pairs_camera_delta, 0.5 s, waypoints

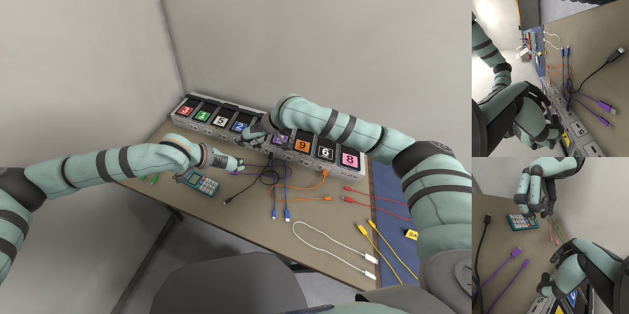R 45 -35 585, -2 48 88, -99 -13 5, 13, tips 14 21 90, 14 58 91, 5 36 62. L -7 9 525, 24 -14 96, -93 -31 19, 11, tips 15 -23 90, 14 -57 91, 5 -36 63. Base. Head -9 46. Camera 1329, 2 -58 -82

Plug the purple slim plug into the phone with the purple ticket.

R: position x=-26 y=+1 z=+7 rotation rx=+0.7 ry=-22.8 rz=-33.0 grip=+1 thumb thumb_x=+0 thumb_y=+0 thumb_z=+0 index index_x=+1 index_y=+0 index_z=+0 middle middle_x=+0 middle_y=+0 middle_z=+0 | L: position x=+0 y=+0 z=+0 rotation rx=+0.0 ry=+0.0 rz=+0.0 grip=+1 thumb thumb_x=+0 thumb_y=+0 thumb_z=+0 index index_x=+0 index_y=+0 index_z=+0 middle middle_x=+0 middle_y=+0 middle_z=+0 | base forward=+0 left=+0 turn_left=+0.0
